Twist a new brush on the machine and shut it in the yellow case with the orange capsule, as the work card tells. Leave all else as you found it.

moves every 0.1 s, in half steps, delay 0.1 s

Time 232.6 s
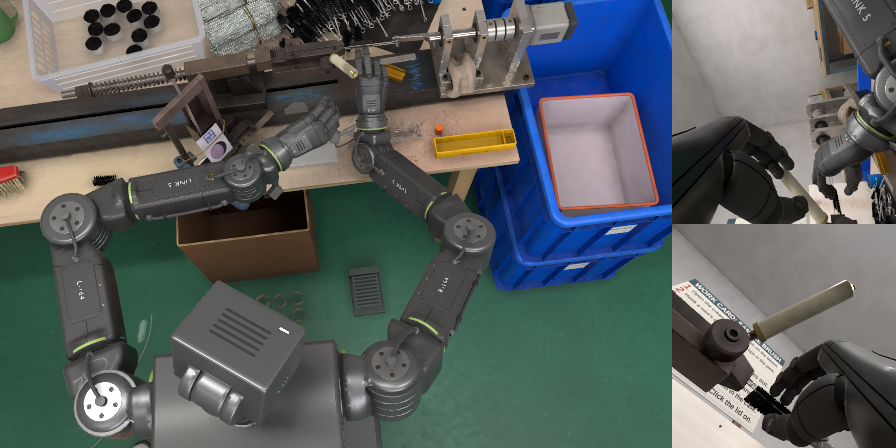C570 R501767435493501600503400501016t513526605i520553605m506554605r492534555l483533550e544767330 L481755395522538590408539506026t513480604i518442605m503441606r490441602l477439592e376742331

R499486488
R497486490
hold
R498494494
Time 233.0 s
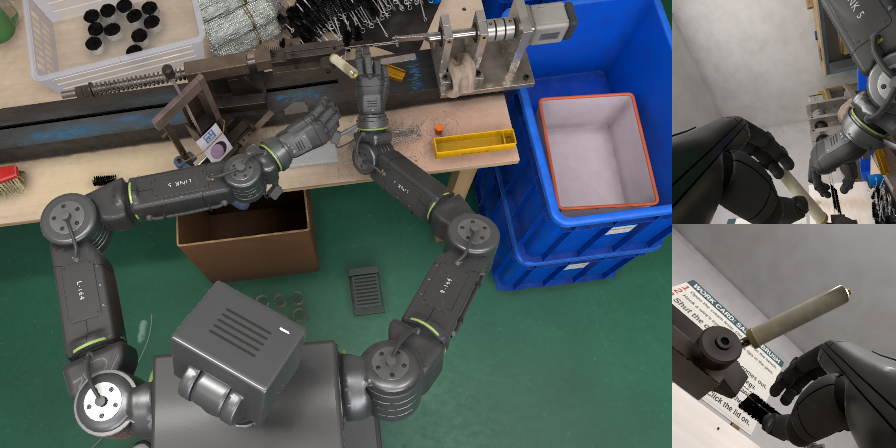C570 R501765434493501600503400501016t513526605i520553605m506554605r492534555l483533550e545766329 L481755395522538590408539506026t513480604i518442605m503441606r490441602l477439592e376742331

hold
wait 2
R498496497494500499500
R498494497484500499500e501488504
R496490498472500495500
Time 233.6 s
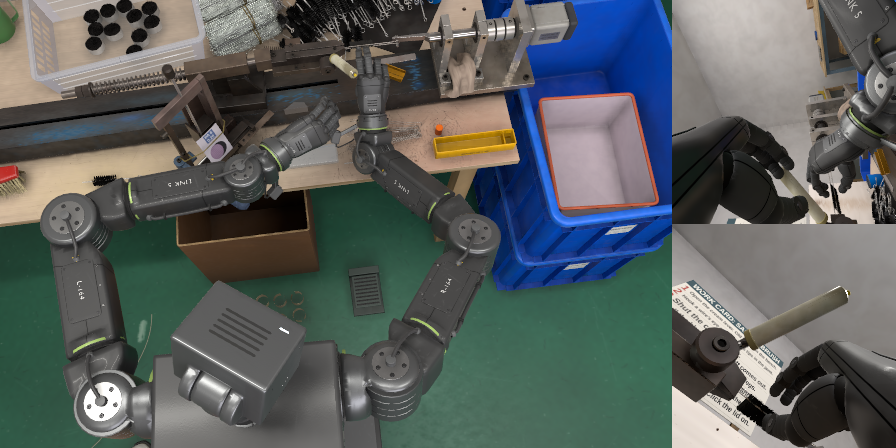C570 R501765434493503600503400503016t513526605i520553605m506554605r492534555l483533550e546765329 L481755395522538590408539506026t513480604i518442605m503441606r490441602l477439592e376742331

R494486499462500495500
R494486502457500494500
R494486505458498496500
R493492510465498496500
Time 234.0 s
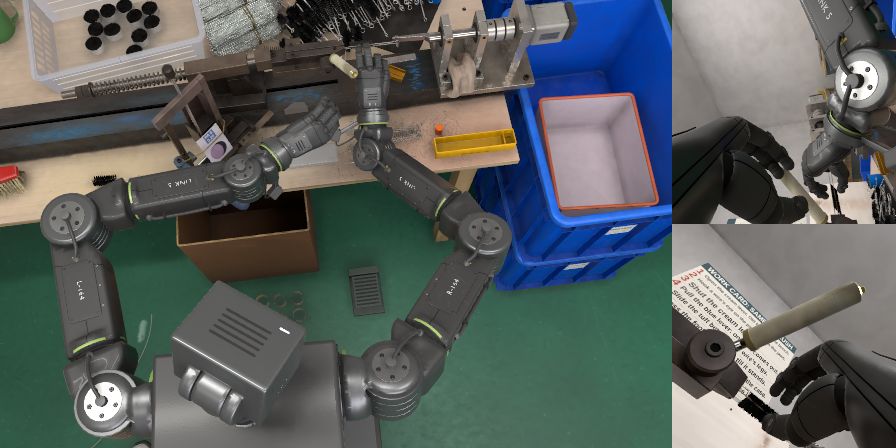C570 R501764435494523597501403523016t513526605i520554605m506554605r492534555l483533550e551760328 L482755395522538590408539506026t513480604i518442605m503441606r490441602l477439592e376742331

R490496517475498496500
R491502521483500497500
R492504520
R493506517
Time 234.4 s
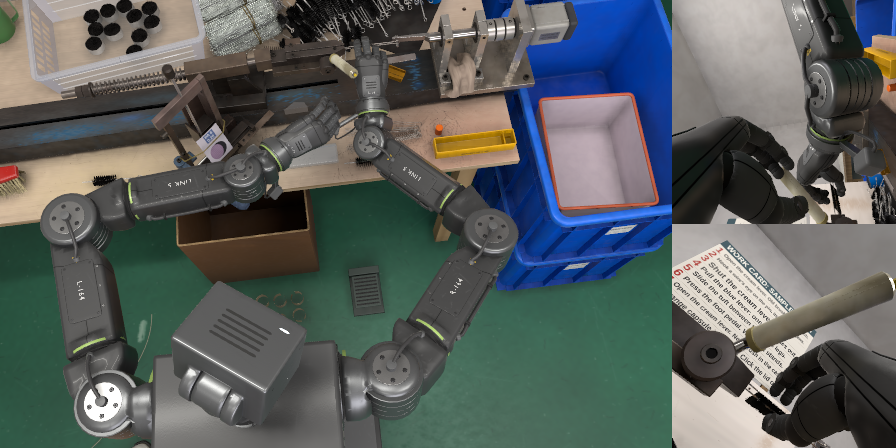C570 R500764438494537593499407537016t513526605i520554605m506554605r492534555l483533550e550757329 L481755395522538590408539506026t513480604i518442605m503441606r490441602l477439592e375742331

R494504516
R495504513500500500500
R494502509
hold
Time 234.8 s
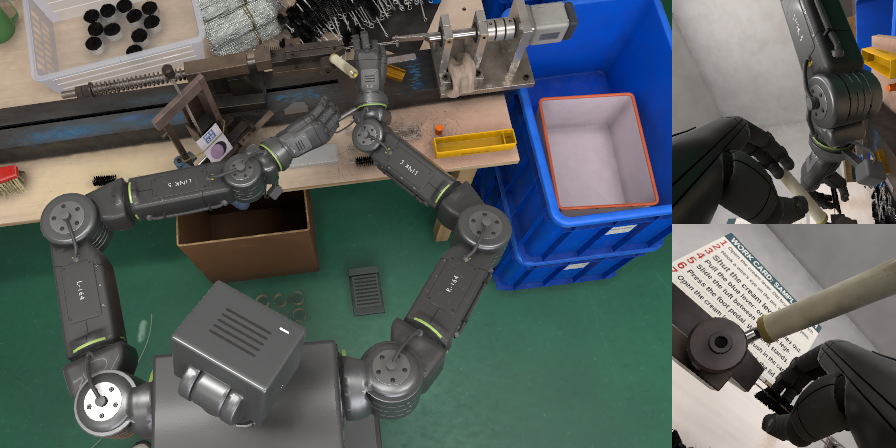C570 R500766441494538592499407538016t513526605i520554605m506554605r492534555l483533550e547758331 L481755395522538590408539506026t513480604i518442605m503441606r490441602l477439592e376742331

hold
hold
R496498495
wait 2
R496498495503500500500t500506500i500494500m499495500
R496496495507498500500
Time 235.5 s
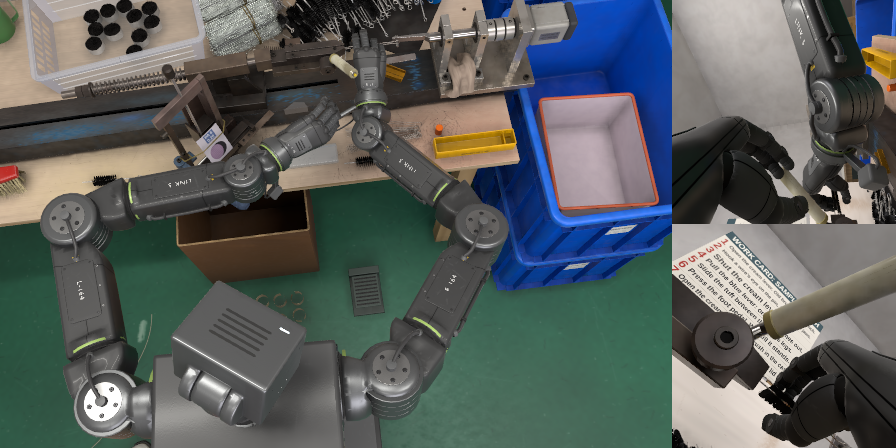C570 R500766442494538592499408538016t513526605i520553606m506554605r492534555l483533550e547758331 L481755395522538590408539506026t513480604i518442605m503441606r490441602l477439592e376742331

R495496494510498500500t500506500i499494500m500495500e481510508
R495498494511500502500t500506500i499494500m500495500
R495498494508500501500t500506500i500494500m500495500
Rm500494500
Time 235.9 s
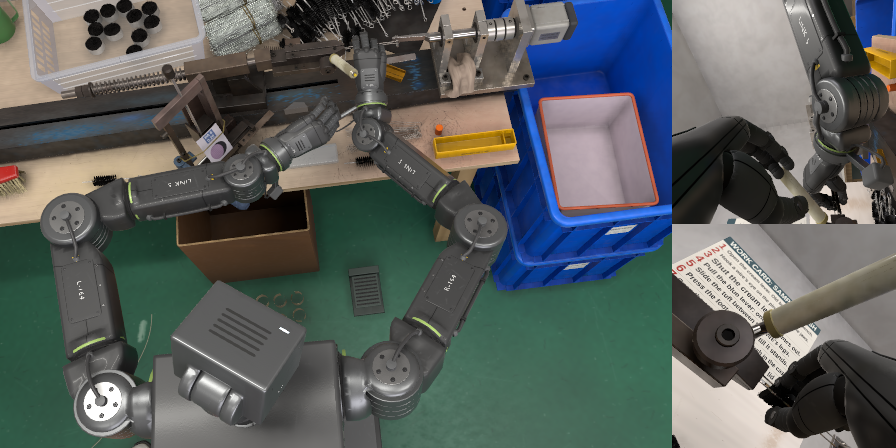C570 R500766442494534594499406534002t513533605i520546606m505547606r492534555l483533550e546758331 L481755395522538590408539506026t513480604i518442605m503441606r490441602l477439592e376742331

Rt500505498m500498499
Ri499496498r500500499l500500499
R496498495r500500498 L498502497
Rl500500498
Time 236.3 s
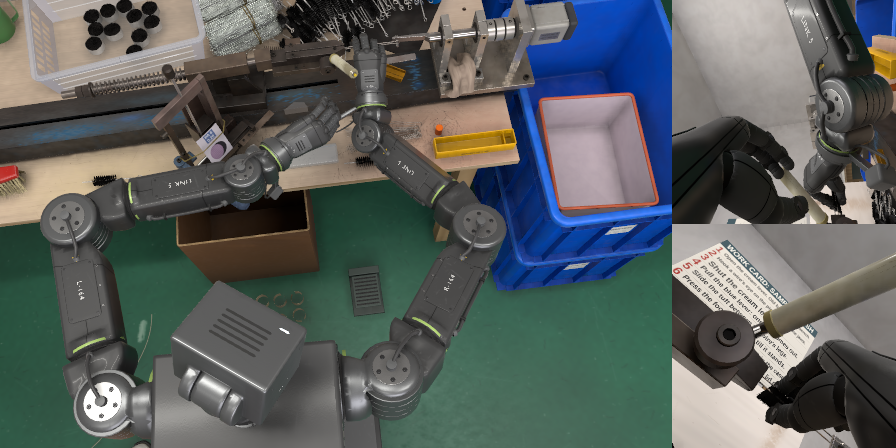C570 R500766442493533594500405533000t513533605i521545606m505546606r492534555l482533549e546758331 L482755395522538590408539506026t513480604i518442605m503441606r490441602l477439592e376742331

Rt501505498r500501498
hold
hold
R495496494503500500500
R495496494507500500500
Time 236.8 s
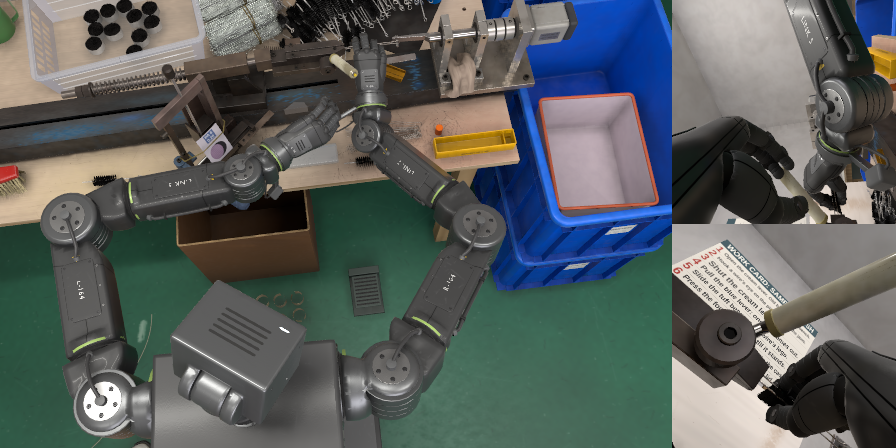C570 R500766442493532594500405532000t513533605i521545606m505546605r492534553l482533548e546758331 L482755395522538590408539506026t513480604i518442605m503441606r490441602l477439592e376742331

R496496495511500502500
R498496494516500501500
R498496494517500503500
R497498492518500502500
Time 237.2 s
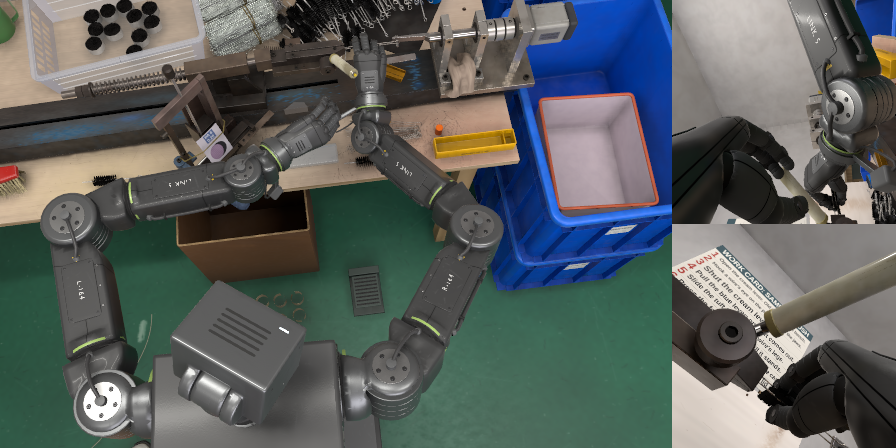C570 R500765442493526596500403526000t513533605i521545606m505546605r492534553l482533548e545760331 L482755395522538590408539506026t513480604i518442605m503441606r490441602l477439592e376742331

R497498492518500502500
R495498494518500502500
R497498492518500502500
R496498491518500502500
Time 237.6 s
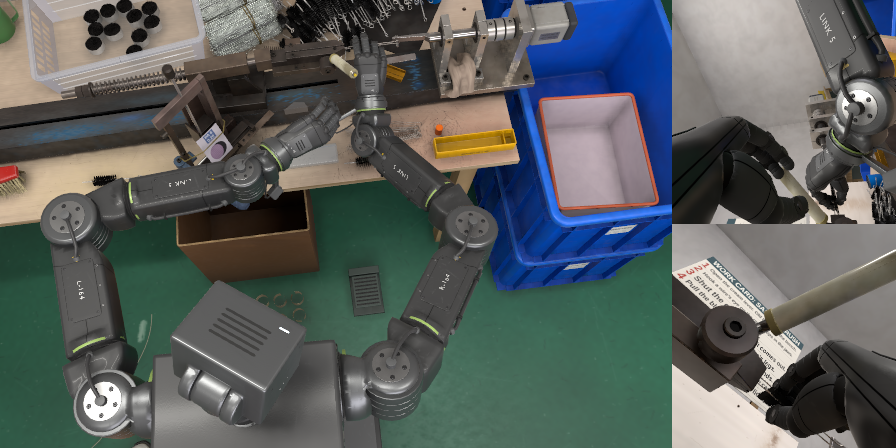C570 R500765442493516598501401516000t513533605i521545606m505546605r492534553l482533548e543763332 L482755395522538590408539506026t513480604i518442605m503441606r490441602l477439592e376742331

R497498490518500502500
R496498488518500502500
R496498488517500503500
R498500487514500502500
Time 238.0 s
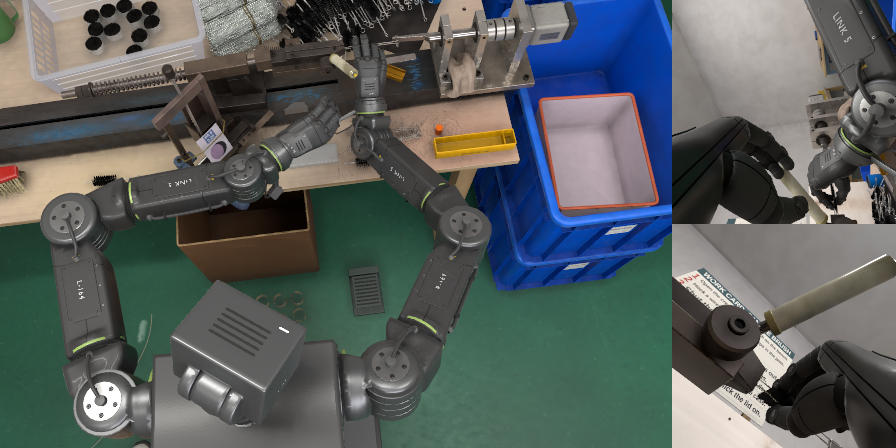C570 R500764441493506600502400506000t513533605i521545606m505546605r492534553l482533548e541764332 L482755395522538590408539506026t513480604i518442605m503441606r490441602l477439592e376742331

R498500487511500502500
R497500490508500501500
hold
R497498492
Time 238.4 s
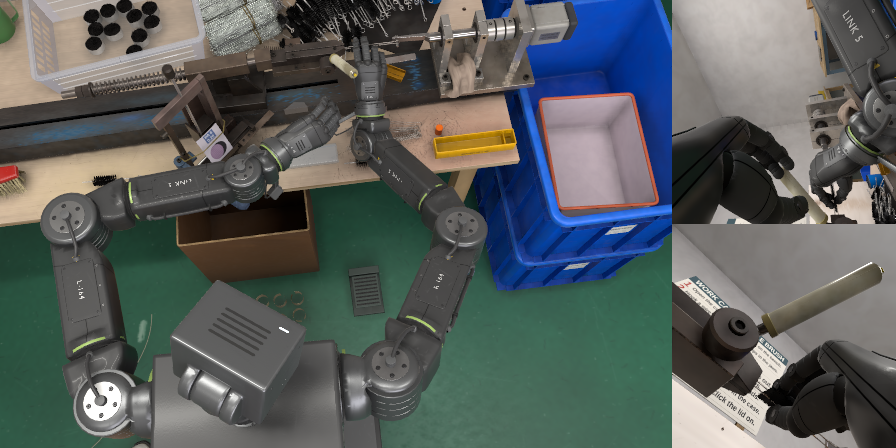C570 R500764441493501600503400501000t513533605i521545606m505546605r492534553l482533548e540765333 L482755395522538590408539506026t513480604i518442605m503441606r490441602l477439592e376742331

hold
hold
hold
Rt501504499i499498499
Rt500501500i500499500m500499500
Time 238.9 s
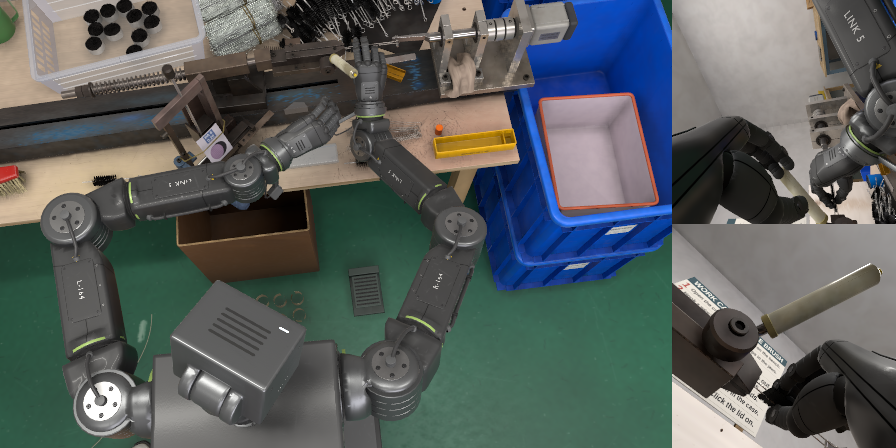C570 R500764440493501600504400501000t513532605i521545606m505546605r492534553l482533548e540766333 L482755395522538590408539506026t513480604i518442605m503441606r490441602l477439592e376742331

Rt500499500i500501500m500501500
Rt500499500i500501500m500502500
Rt500498500i500502500m500503500
Rm500501500
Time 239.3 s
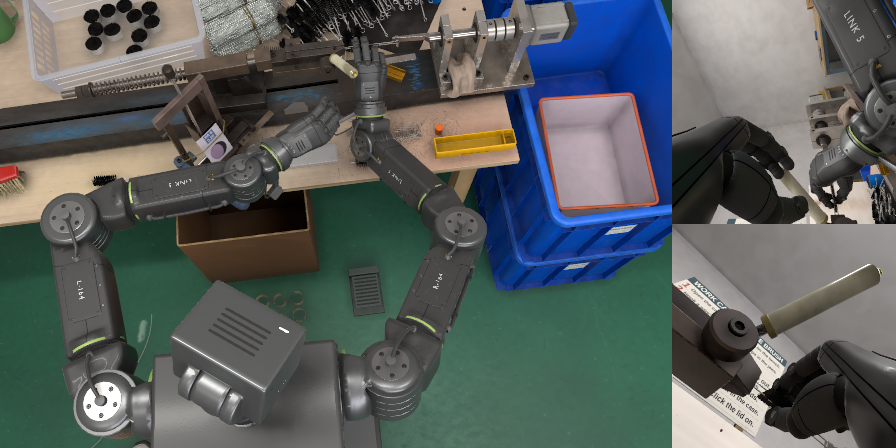C570 R500764440493501600504400501004t513531605i521546606m505548605r492534553l482533548e540765333 L482755395522538590408539506026t513480604i518442605m503441606r490441602l477439592e376742331

Ri500502500
Rt500500499r500500501l500500501
Ri499501500r500500502
Rt500501500l500500502
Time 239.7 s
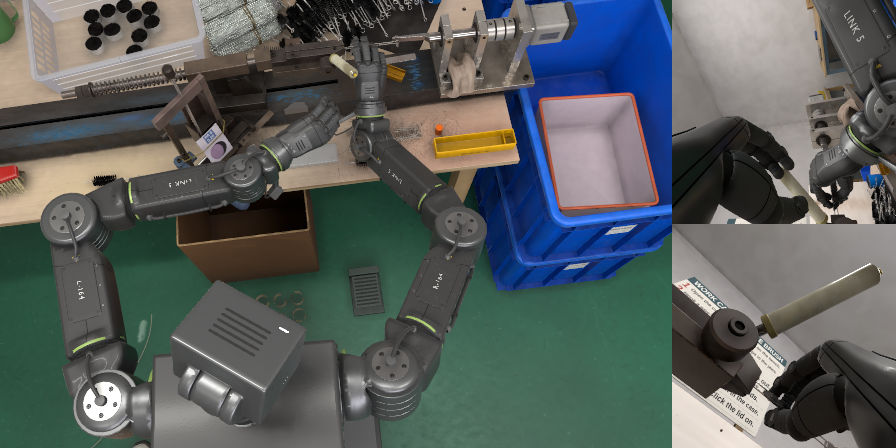C570 R500764440493501600504400501005t513530604i521548606m505548605r492534554l482533548e540765333 L482755395522538590408539506026t513480604i518442605m503441606r490441602l477439592e376742331

hold
Rr500499501
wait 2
Rt500495500i500505500m500505500
Rt500494500m500506500
hold
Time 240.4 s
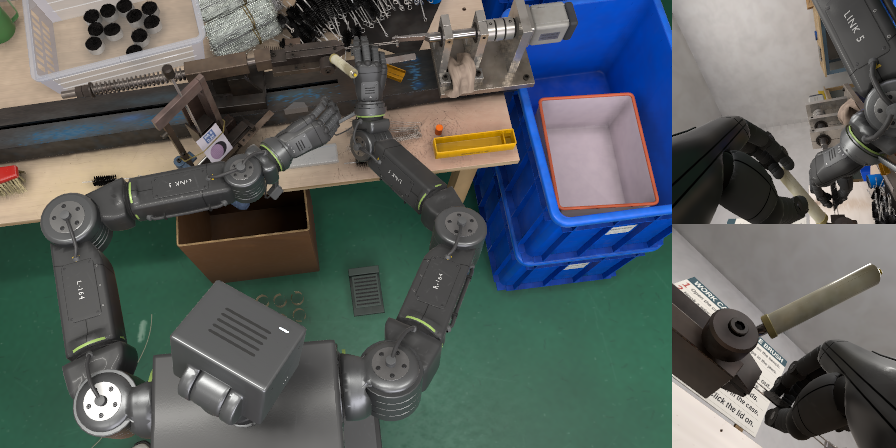C570 R500764440493501600504400501009t513529605i520550606m505550605r492533555l482533550e540766333 L482755395522538590408539506026t513480604i518442605m503441606r490441602l477439592e376742331

hold
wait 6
R497500492
R499500488
R499502481
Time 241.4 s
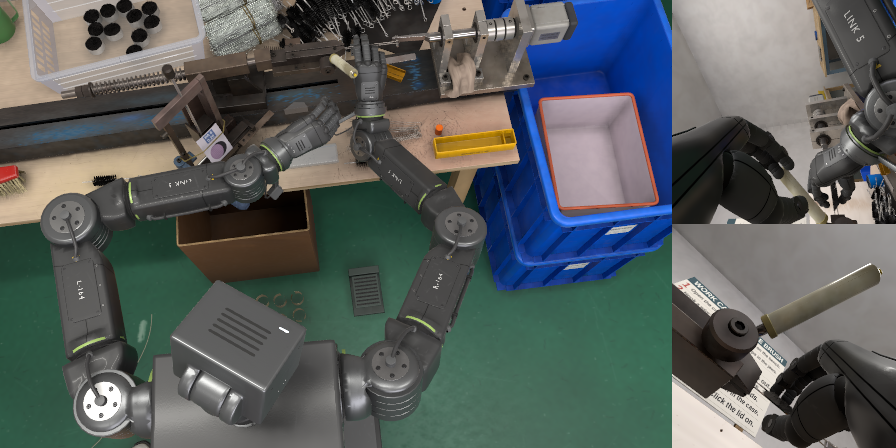C570 R500764440493501600504400501016t513525605i520553606m505554605r492533555l482533550e540766332 L482755395522538590408539506026t513480604i518442605m503441606r490441602l477439592e376742331

R499504471
R499506464
R501506460
R499502464
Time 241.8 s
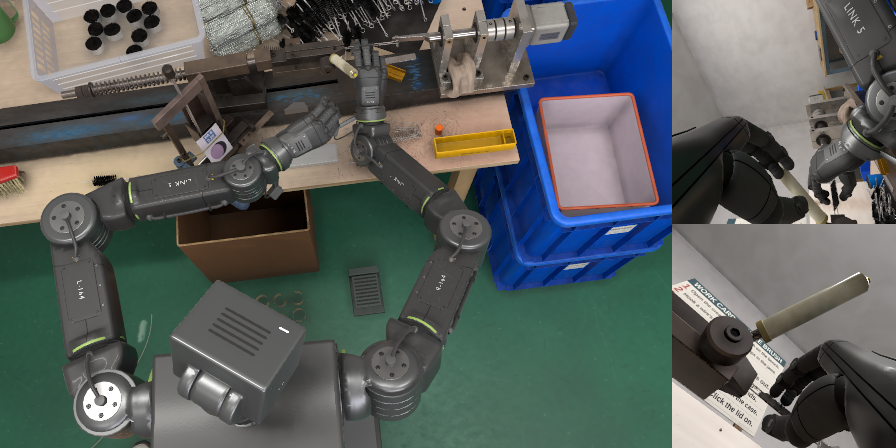C570 R500765437493501600504400501016t513525605i520553606m505554605r492533555l482533550e543766330 L482755395522538590408539506026t513480604i518442605m503441606r490441602l477439592e376742331

R499498471
R497494482
hold
hold
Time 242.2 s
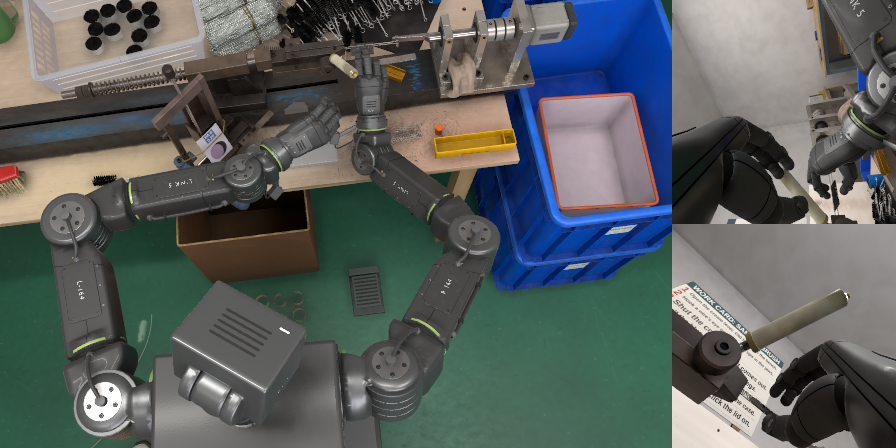C570 R500765433493501600504400501016t513525605i520553606m505554605r492533555l482533550e545766329 L482755395522538590408539506026t513480604i518442605m503441606r490441602l477439592e376742331

hold
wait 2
R499496496
R502494496
R502492496
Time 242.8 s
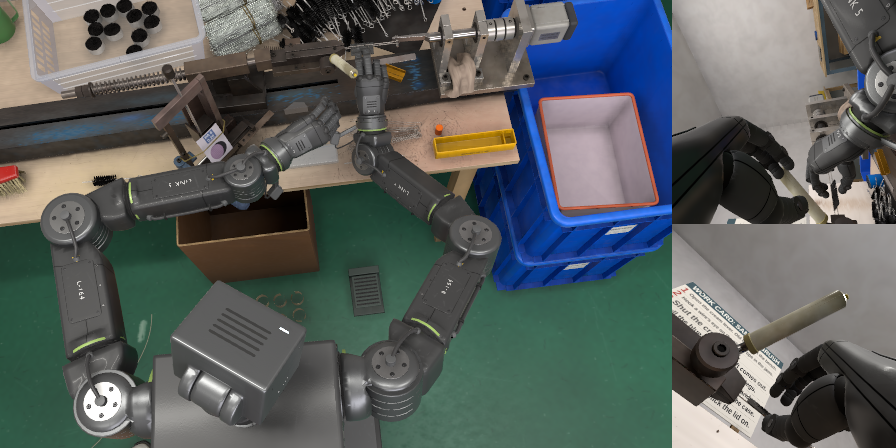C570 R501765433493501600504400501016t513525605i520553606m505554605r492533555l482533550e546766329 L482755395522538590408539506026t513480604i518442605m503441606r490441602l477439592e376742331

R502492496
hold
R499496496
R498496497
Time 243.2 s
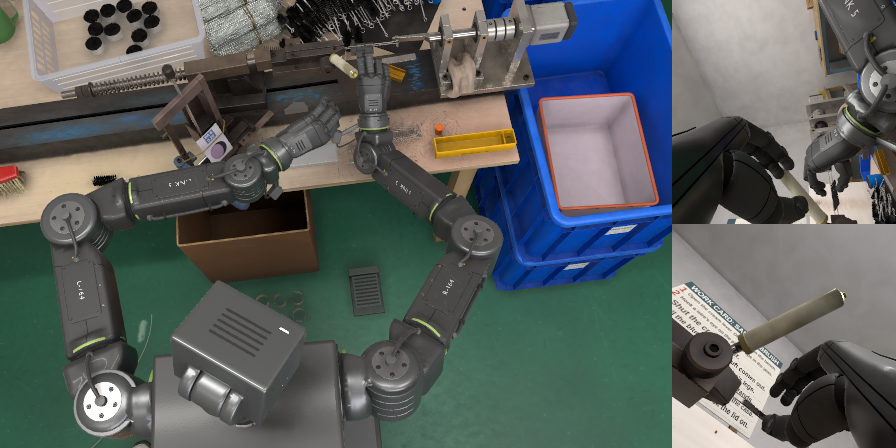C570 R501764433493501600504400501016t513525605i520553606m505554605r492533555l482533550e546766329 L482755395522538590408539506026t513480604i518442605m503441606r490441602l477439592e376742331

hold
R496496498
R496498498
R496498498
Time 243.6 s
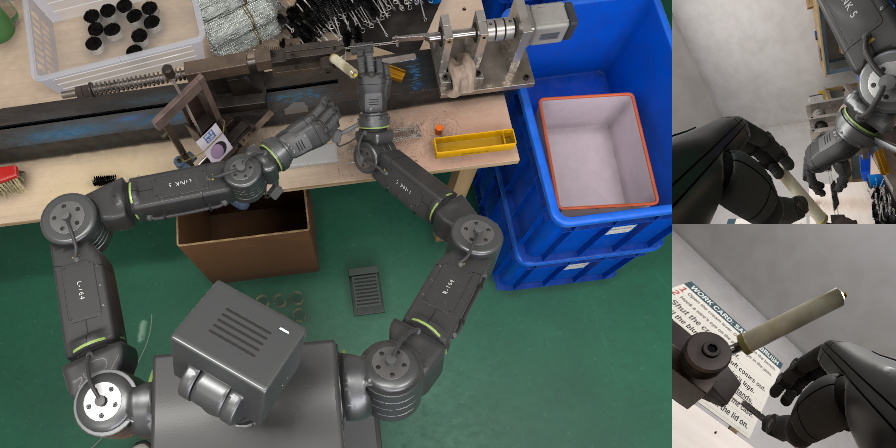C570 R501763434493501600504400501016t513525605i520553606m505554605r492533555l482533550e546766329 L482755395522538590408539506026t513480604i518442605m503441606r490441602l477439592e376742331

hold
hold
hold
hold
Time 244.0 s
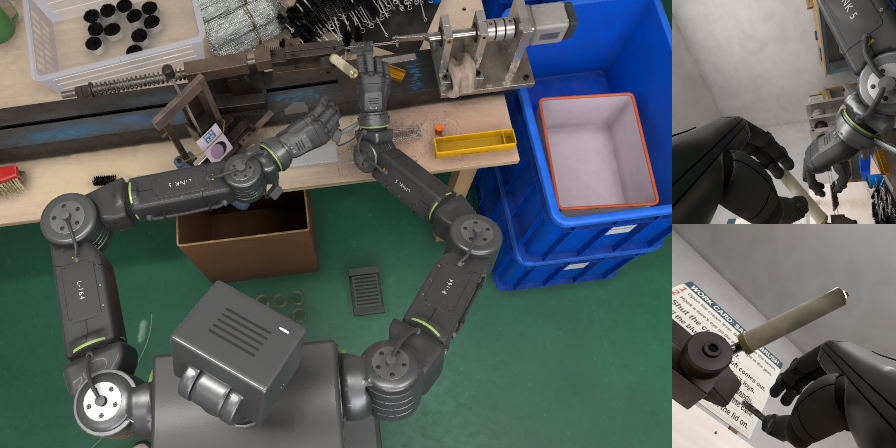C570 R501763434493501600504400501016t513525605i520553606m505554605r492533555l482533550e546766329 L482755395522538590408539506026t513480604i518442605m503441606r490441602l477439592e376742331

hold
R496496495
hold
R496494495
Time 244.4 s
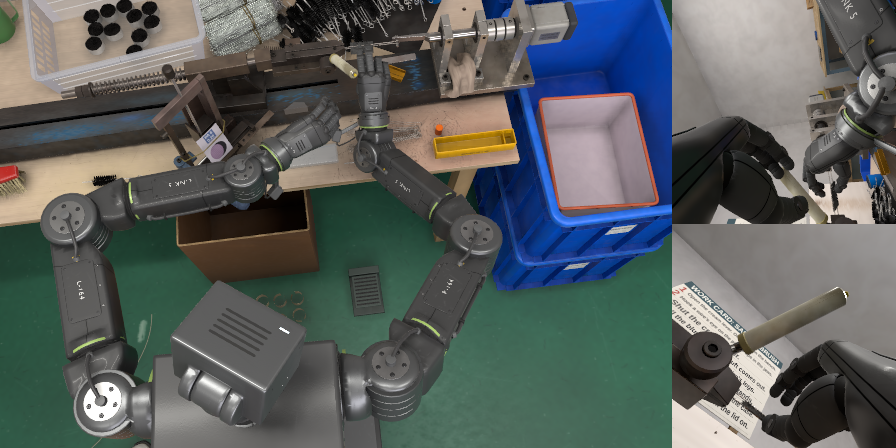C570 R501763434493501600504400501016t513525605i520553606m505554605r492533555l482533550e546766329 L482755395522538590408539506026t513480604i518442605m503441606r490441602l477439592e376742331

hold
hold
hold
hold
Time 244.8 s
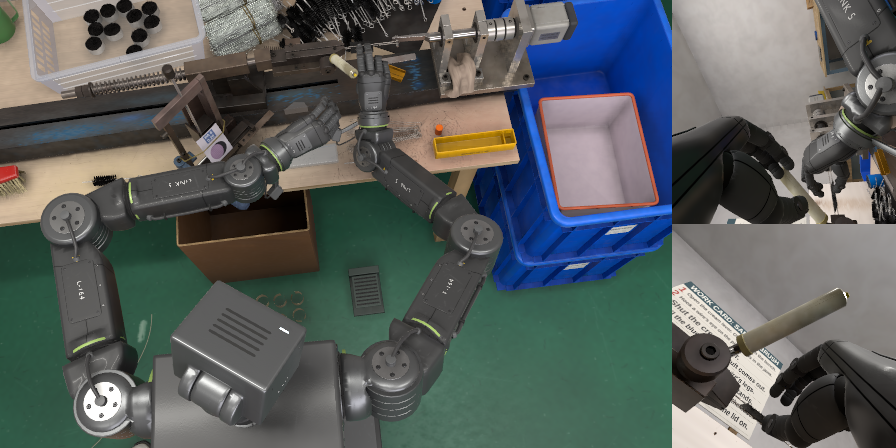C570 R501763434493501600504400501016t513525605i520553606m505554605r492533555l482533550e546765329 L482755395522538590408539506026t513480604i518442605m503441606r490441602l477439592e376742331

hold
hold
hold
hold
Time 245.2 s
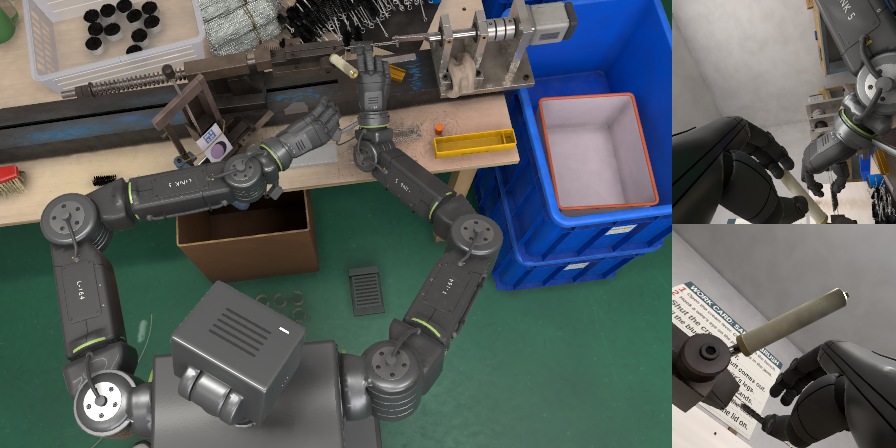C570 R501763434493501600504400501016t513525605i520553606m505554605r492533555l482533550e546765329 L482755395522538590408539506026t513480604i518442605m503441606r490441602l477439592e376742331

hold
hold
hold
hold
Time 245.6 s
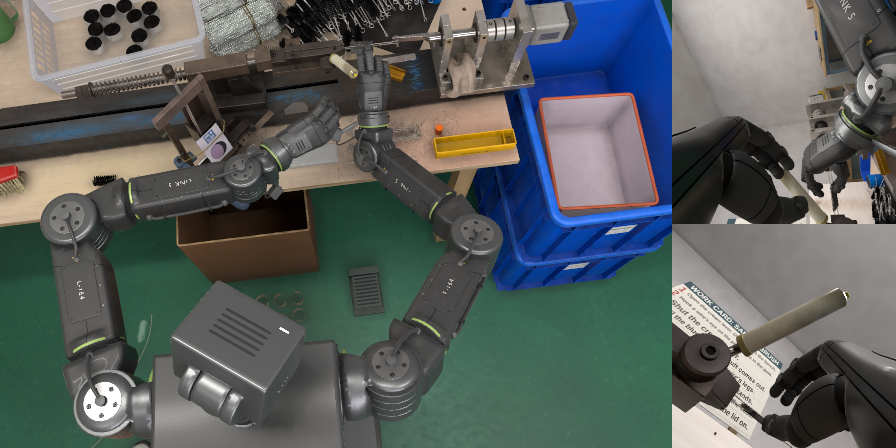C570 R501763434493501600504400501016t513525605i520553606m505554605r492533555l482533550e546765329 L482755395522538590408539506026t513480604i518442605m503441606r490441602l477439592e376742331

R498498494
R498496494
hold
R496494495
hold
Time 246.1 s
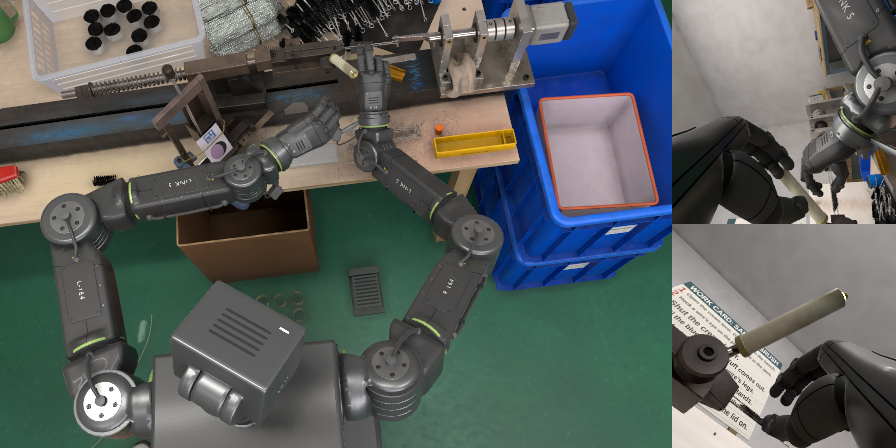C570 R502762434493501600504400501016t513525605i520553606m505554605r492533555l482533550e546765329 L482755395522538590408539506026t513480604i518442605m503441606r490441602l477439592e376742331

R496494495
hold
hold
hold
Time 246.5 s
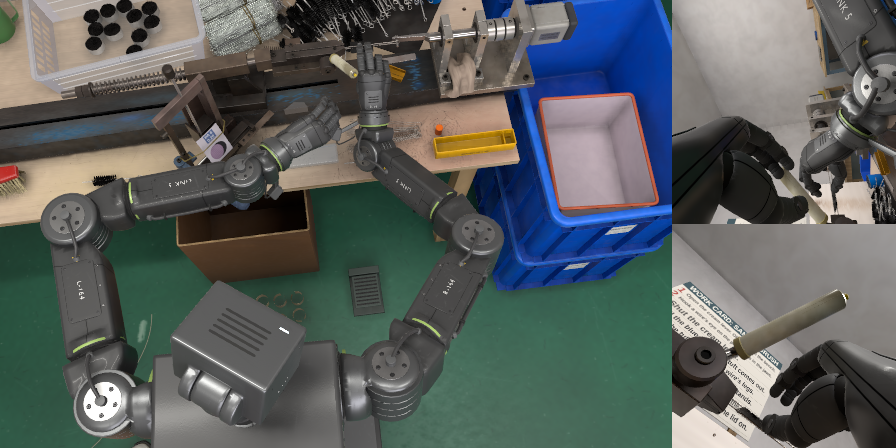C570 R501762434493501600504400501016t513525605i520553606m505554605r492533555l482533550e546765329 L482755395522538590408539506026t513480604i518442605m503441606r490441602l477439592e376742331

R498498497
hold
hold
hold
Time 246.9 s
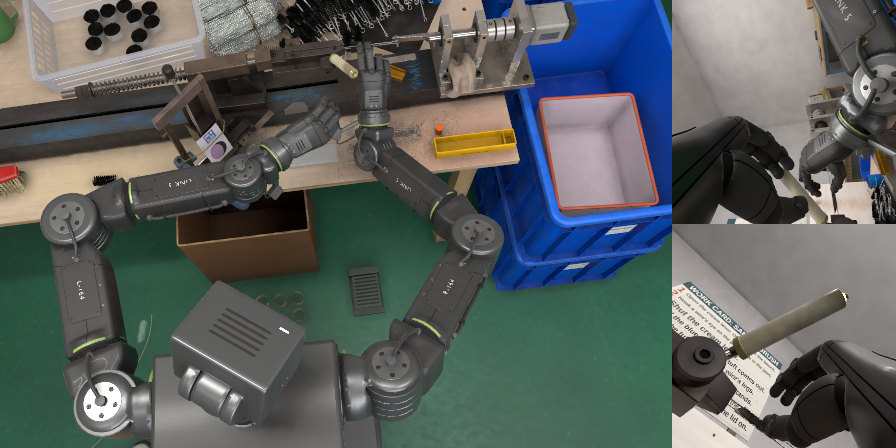C570 R502761434493501600504400501016t513525605i520553606m505554605r492533555l482533550e546765329 L482755395522538590408539506026t513480604i518442605m503441606r490441602l477439592e376742331

hold
hold
hold
hold
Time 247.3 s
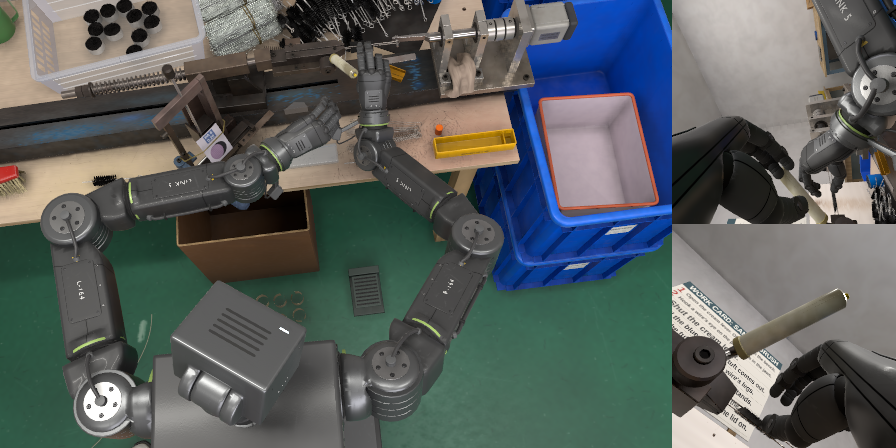C570 R502761434493501600504400501016t513525605i520553606m505554605r492533555l482533550e546765329 L482755395522538590408539506026t513480604i518442605m503441606r490441602l477439592e376742331

hold
hold
hold
hold
R496498495
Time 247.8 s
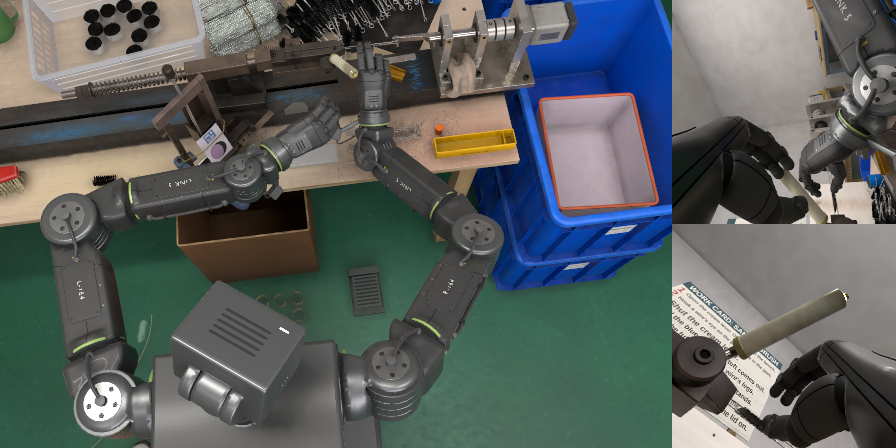C570 R502761434493501600504400501016t513525605i520553606m505554605r492533555l482533550e546765329 L482755395522538590408539506026t513480604i518442605m503441606r490441602l477439592e376742331

R496496495
hold
hold
hold
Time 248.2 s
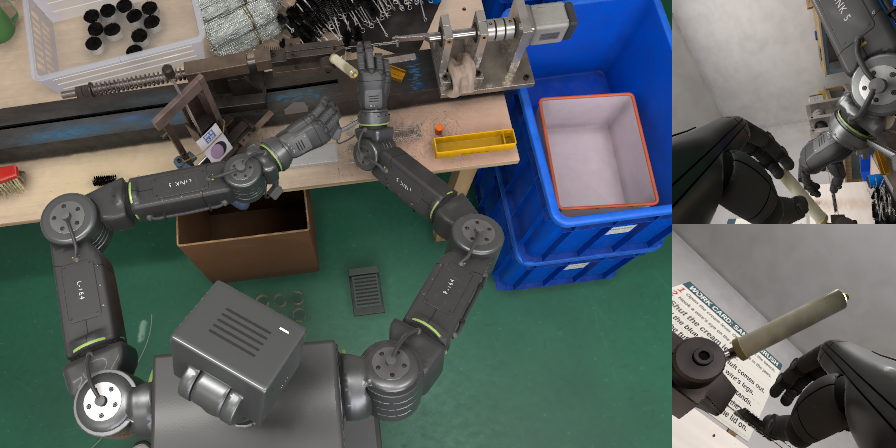C570 R501761434493501600504400501016t513525605i520553606m505554605r492533555l482533550e546765329 L482755395522538590408539506026t513480604i518442605m503441606r490441602l477439592e376742331

hold
hold
R496500495
R496502495
hold
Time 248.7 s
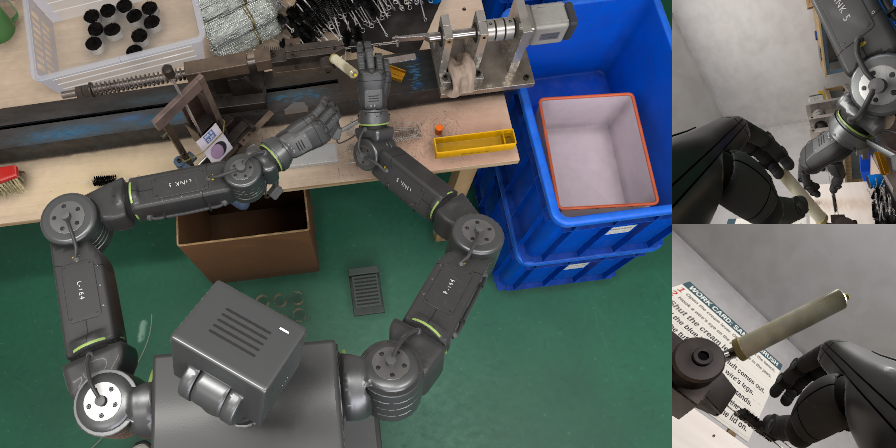C570 R502761434493501600504400501016t513525605i520553606m505554605r492533555l482533550e546765329 L482755395522538590408539506026t513480604i518442605m503441606r490441602l477439592e376742331

hold
hold
hold
hold
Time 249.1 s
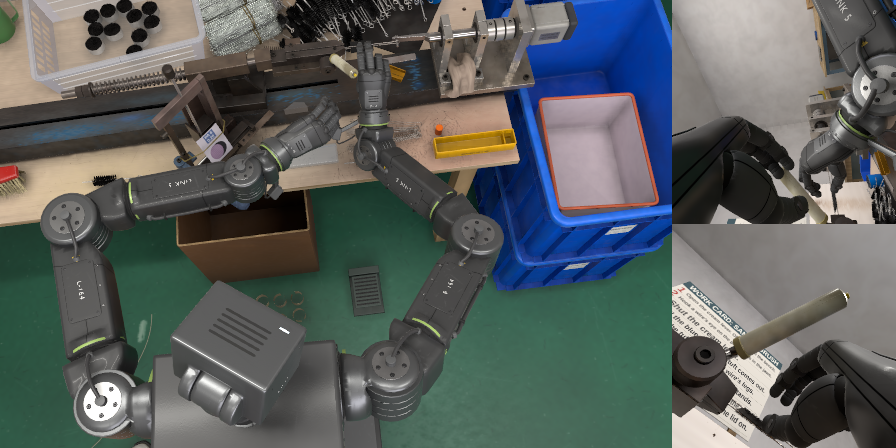C570 R501761434493501600504400501016t513525605i520553606m505554605r492533555l482533550e546765329 L482755395522538590408539506026t513480604i518442605m503441606r490441602l477439592e376742331

hold
hold
hold
hold
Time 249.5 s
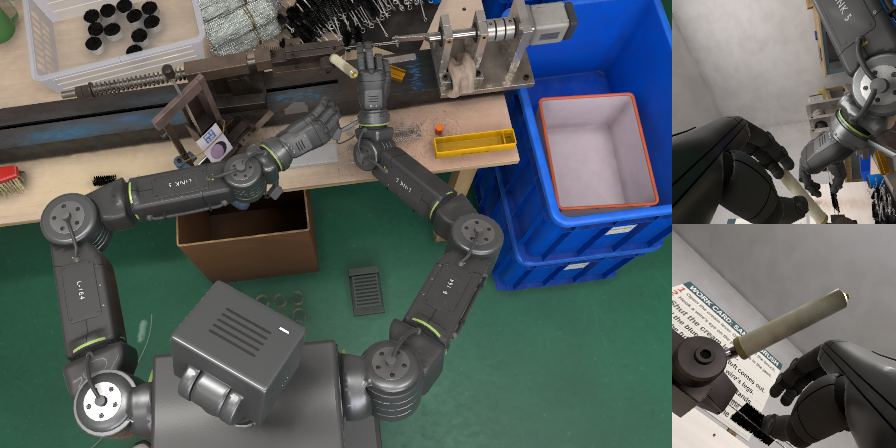C570 R501761434493501600504400501016t513525605i520553606m505554605r492533555l482533550e546765329 L482755395522538590408539506026t513480604i518442605m503441606r490441602l477439592e376742331

hold
hold
R496500495496500498500e488496511
R496500495490500497500
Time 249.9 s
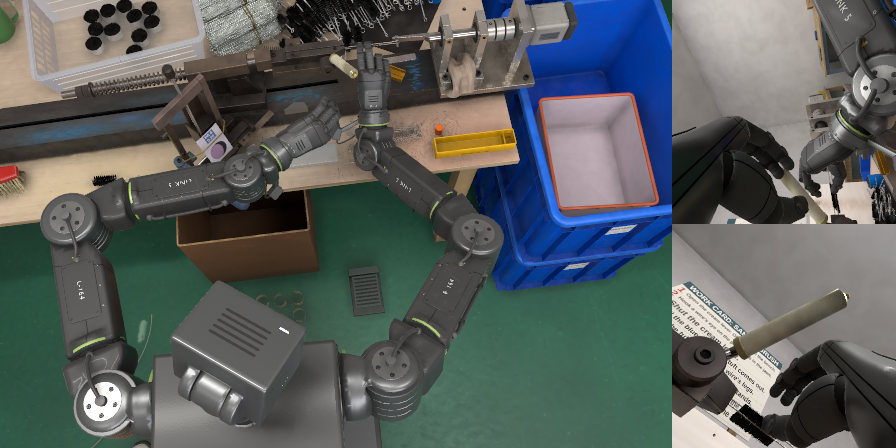C570 R501762434493501600503400501016t513525605i520553606m505554605r492533555l482533550e546765329 L482755395522538590408539506026t513480604i518442605m503441606r490441602l477439592e376742331

R496500498483500497500
R496500498478500496500
R496500501473500497500
R494500502473500497500
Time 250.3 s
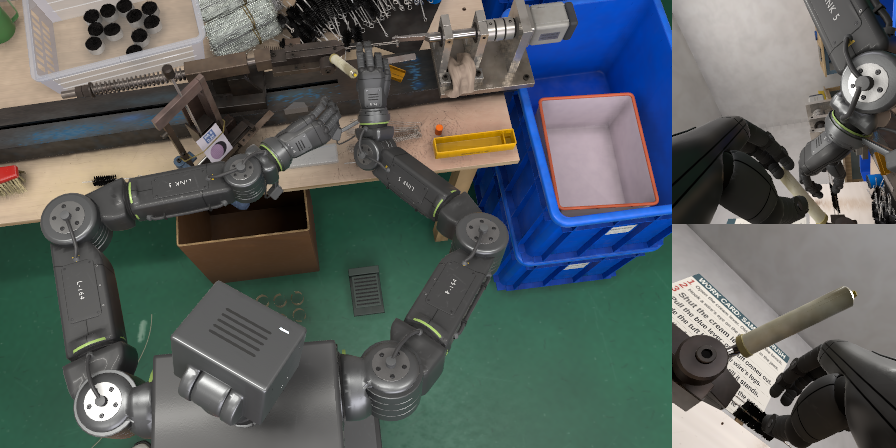C570 R501762434493512599502401512016t513525605i520553606m505554605r492533555l482533550e549762328 L482755395522538590408539506026t513480604i518442605m503441606r490441602l477439592e376742331

R494500505476500498500
R495502506482500498500
R495502506486500498500
R495500504489500498500
